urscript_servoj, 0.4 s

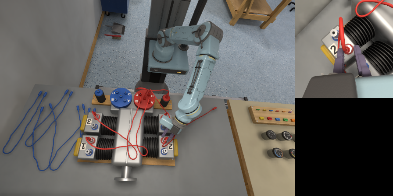R joints -26 46 -35 84 -3 26 28, 750 -9 201, 55 -33 -77, -50 -87 1, 21. Torso joints 576. Base. Camera 901 -174 883, -47 7 -88, -4 99 10
servoj([-0.4493, 0.8089, -0.6120, 1.4574, -0.0554, 0.4500, 0.4845])
rq_move(182)
set_torso([0.576])
set_base([0.000, 0.000, 0.0000])

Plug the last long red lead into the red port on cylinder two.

servoj([-0.4766, 0.7779, -0.6307, 1.4684, -0.0708, 0.4794, 0.4825])
set_base([0.000, 0.000, -0.0001])
